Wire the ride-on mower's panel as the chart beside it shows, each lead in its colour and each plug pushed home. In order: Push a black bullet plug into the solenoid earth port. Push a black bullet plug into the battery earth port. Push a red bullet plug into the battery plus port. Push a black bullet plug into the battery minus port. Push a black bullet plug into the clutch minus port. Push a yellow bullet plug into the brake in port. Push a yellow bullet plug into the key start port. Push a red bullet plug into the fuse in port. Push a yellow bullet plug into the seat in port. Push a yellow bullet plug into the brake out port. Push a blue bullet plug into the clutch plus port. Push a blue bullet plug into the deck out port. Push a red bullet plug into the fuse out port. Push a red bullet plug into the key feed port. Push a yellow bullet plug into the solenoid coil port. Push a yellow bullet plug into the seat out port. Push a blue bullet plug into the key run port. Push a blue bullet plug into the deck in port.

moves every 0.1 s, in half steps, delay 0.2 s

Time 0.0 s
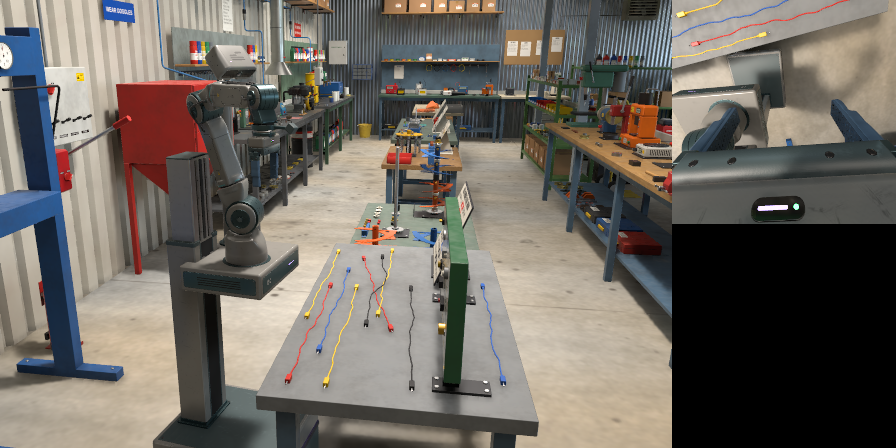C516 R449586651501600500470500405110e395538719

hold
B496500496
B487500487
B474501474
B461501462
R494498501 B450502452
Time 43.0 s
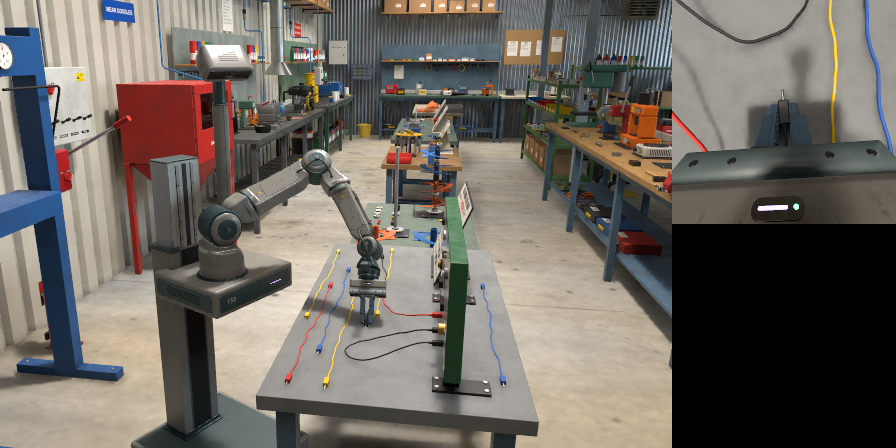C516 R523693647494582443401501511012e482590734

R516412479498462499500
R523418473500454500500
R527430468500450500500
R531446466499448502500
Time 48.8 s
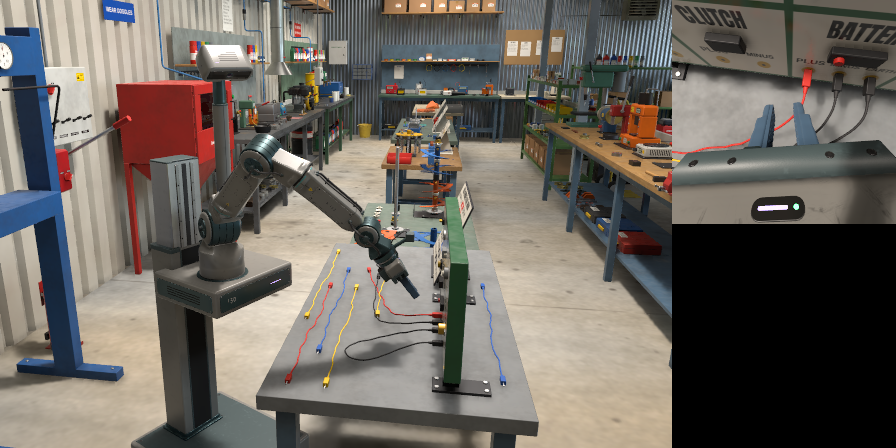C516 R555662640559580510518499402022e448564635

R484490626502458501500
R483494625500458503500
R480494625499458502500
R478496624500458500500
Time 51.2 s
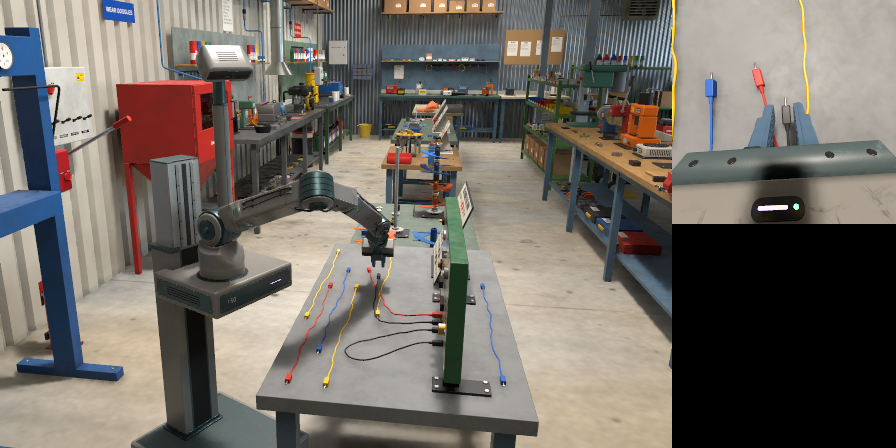C516 R538684745508582557599499487022e486593652

R500544500
R500538500
R500526497
R500512500
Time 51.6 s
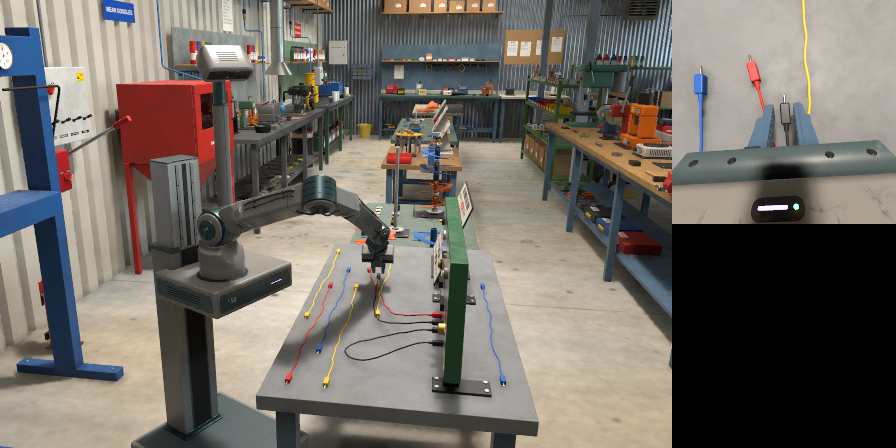C516 R539692745508582557599499487022e488598653

hold
R500502500
R500502500500500500478
hold
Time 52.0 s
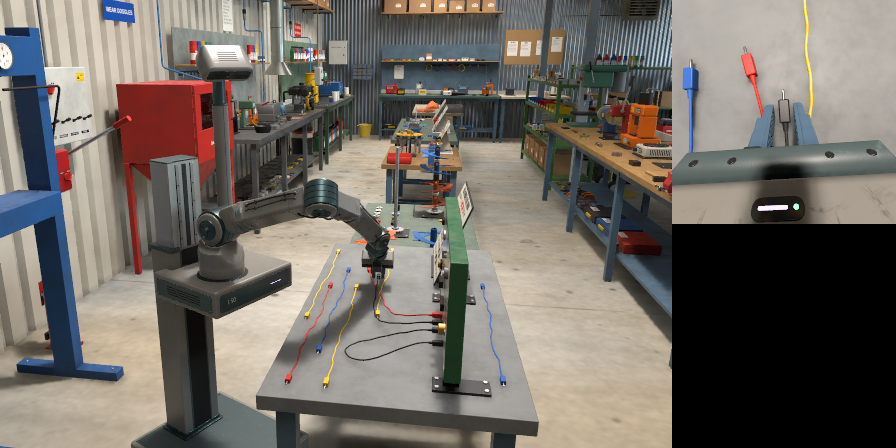C516 R539694745508582557599499487022e489598653

hold
hold
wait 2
R501476498
R502446494500504500500
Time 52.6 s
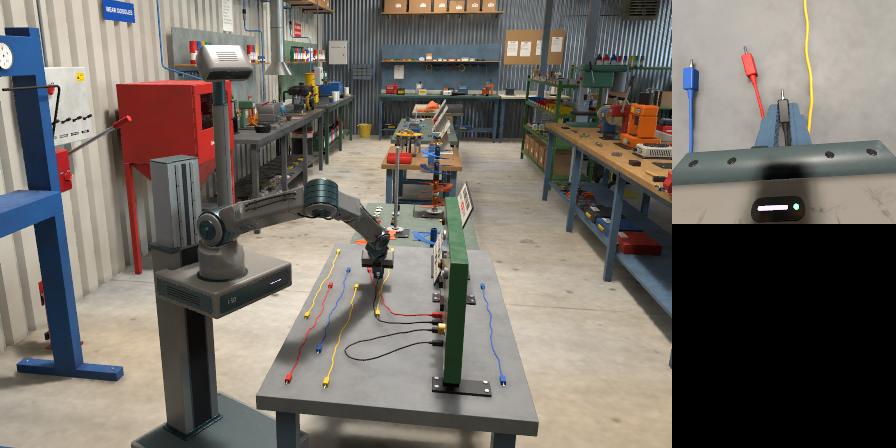C516 R538694745508582557599499487012e489598653

R503414477500514500500
R507400455500526500500
R513402430500536500500
R517414412502544501500
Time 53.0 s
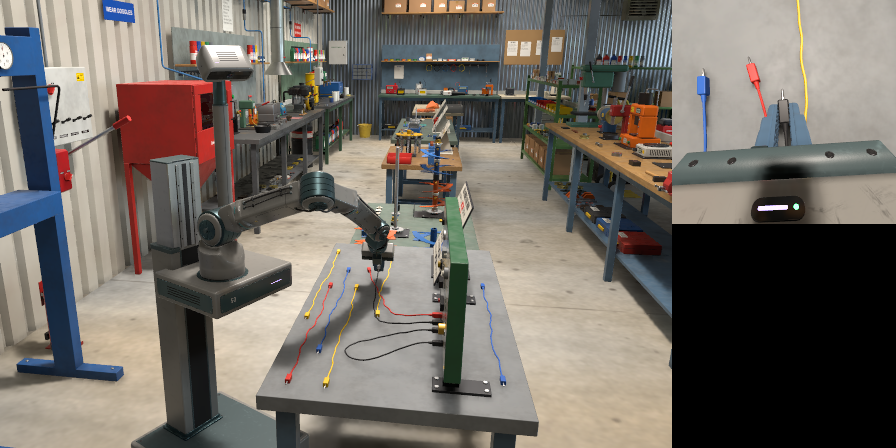C516 R540678740514582555597499476012e481585650

R521432400502550501500
R524448393500552500500
R526466384500552500500
R526478379500552500500
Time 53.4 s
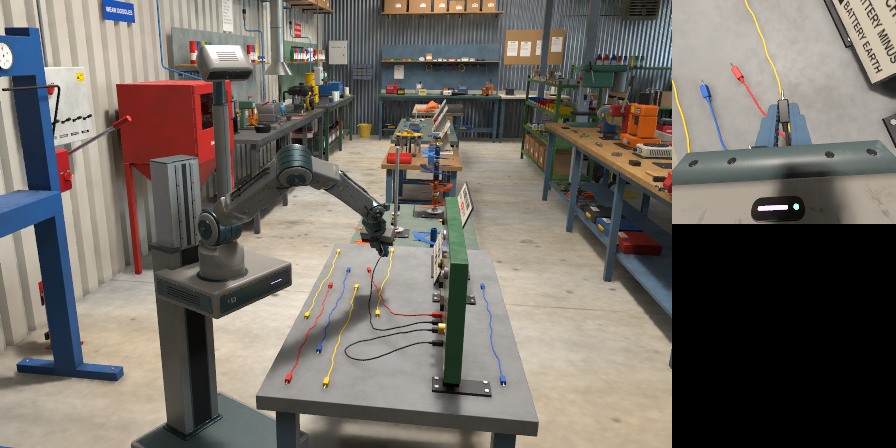C516 R544662719533582547583500444012e465568647

R528492378500552500500
R528502378498550499500
R528514378498550499500
R526522377500550500500
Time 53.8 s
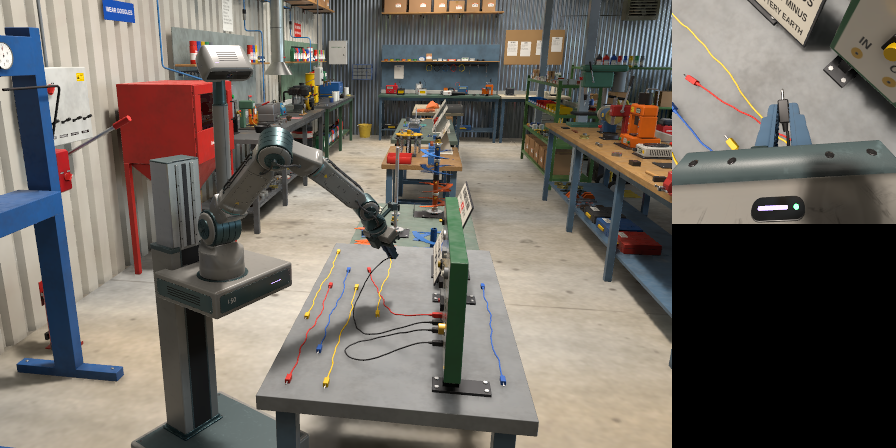C516 R549660696547582534560500420012e456560648

R525530378499550502500
R524536380497550500500
R524540383498550499500
R527540385498550499500
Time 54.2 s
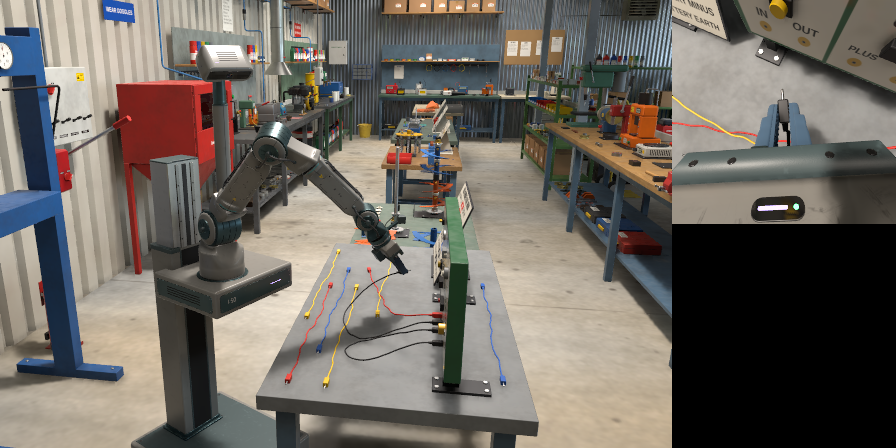C516 R554665670556582515527500404012e457559652

R529540396499546502500
R534534415499538502500
R537522445498524499500
R538510473498510499500
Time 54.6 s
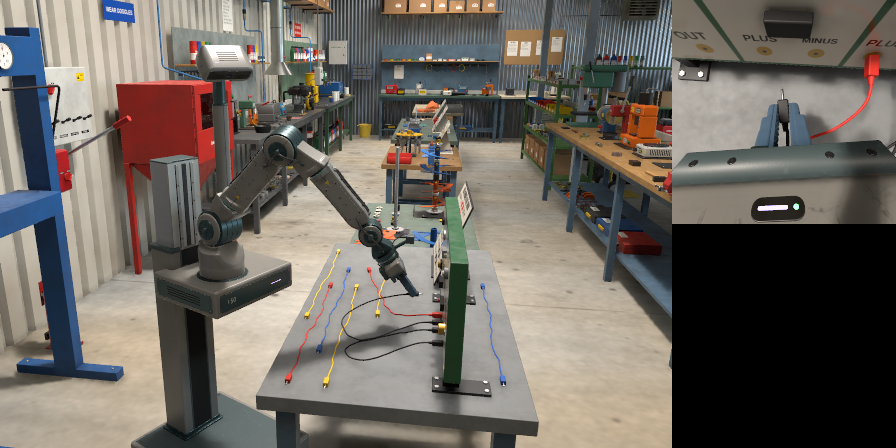C516 R561674645557582494489500401012e467563657

R523502493
R510502500
R500502500500500500500
R499500502
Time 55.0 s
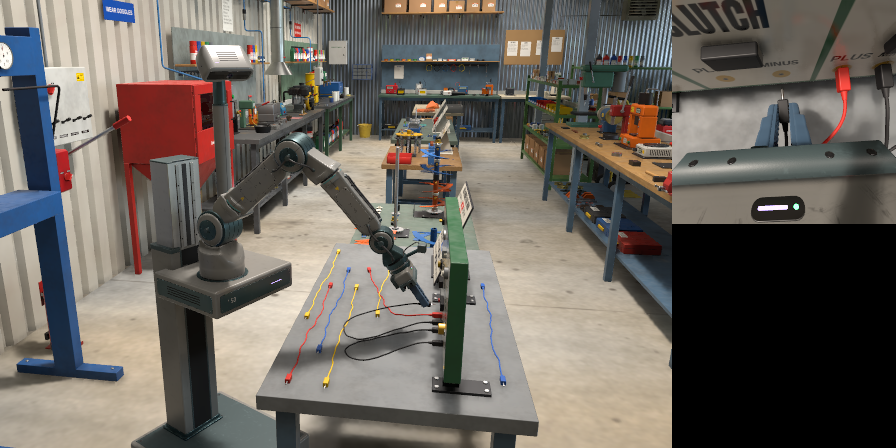C516 R566675641557581491485500401012e471567658

R502498501
R508498499500500497500
R517500498499500494500
R520500497
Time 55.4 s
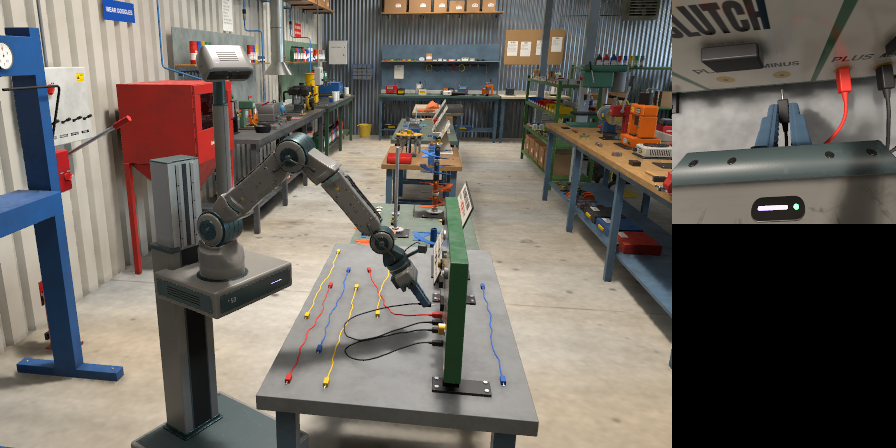C516 R567675641558581491485500401012e471567659

R517498498
R517500498
R517500498
R518500499
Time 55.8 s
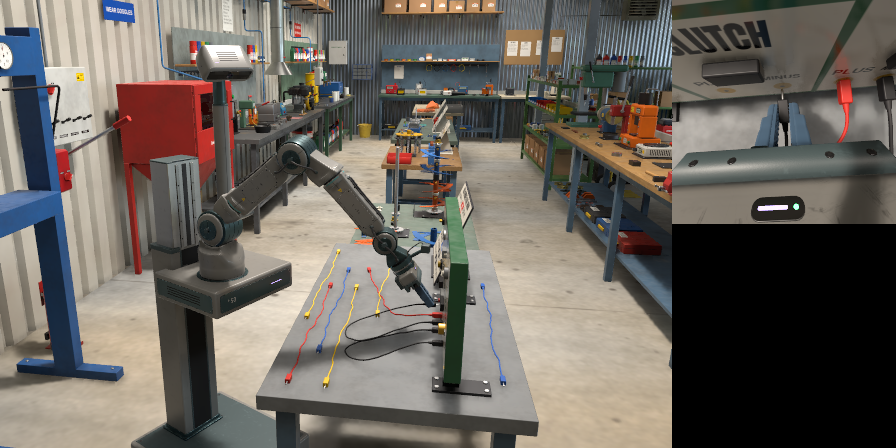C516 R571675640559580490485500401012e473569658

R521500499
R522500497
R522500497500500497500
hold
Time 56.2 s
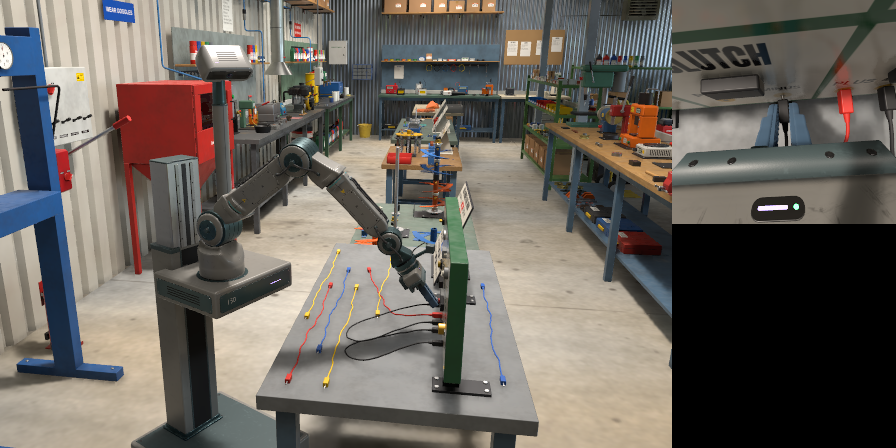C516 R573675640559581490484500401012e474570658

hold
R504500501
R496500502
R493500502
